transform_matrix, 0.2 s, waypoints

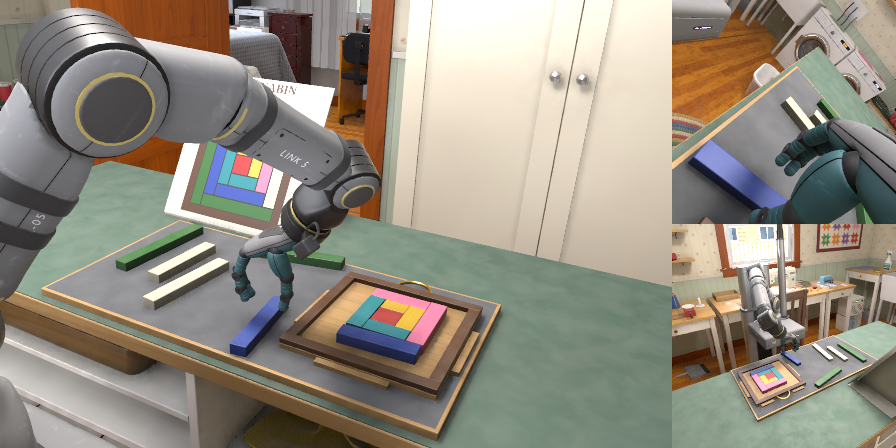R 409 -87 63, 0 0 -100, -1 100 0, 43, tips 12 11 105, 18 67 105, 4 67 105. Base. Camera -163 -468 466, 82 41 -39, 45 -89 4
matrix: -1.000 -0.008 0.003 0.409 -0.008 1.000 0.002 -0.087 -0.003 0.002 -1.000 0.063; gripper: 0.043; thumb: 0.012 0.011 0.105; index: 0.018 0.067 0.105; middle: 0.004 0.067 0.105
base: 0.000 0.000 0.000

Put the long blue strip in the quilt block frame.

matrix: -0.992 -0.123 0.001 0.408 -0.123 0.992 -0.003 -0.081 -0.001 -0.003 -1.000 0.054; gripper: 0.044; index: 0.018 0.069 0.105; middle: 0.004 0.068 0.105
